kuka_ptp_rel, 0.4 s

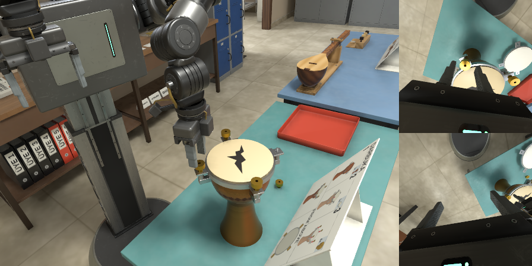R joints 136 25 -95 130 -72 41 -161, 359 -143 545, 0 0 -100, 0 100 0, 110. L joints 113 7 -123 97 -57 19 -151, 523 85 334, 0 0 -100, -50 86 0, 44. Torso joints 804. Base. Camera 989 -207 780, -69 45 -57, 60 79 -10

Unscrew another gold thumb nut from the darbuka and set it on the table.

R: PTP_REL {A1 0.02, A2 0.18, A3 0.02, A4 0.15, A5 0.01, A6 0.00, A7 0.00}
L: PTP_REL {A1 -2.21, A2 -0.48, A3 -0.96, A4 -1.15, A5 0.80, A6 -1.68, A7 -0.58}
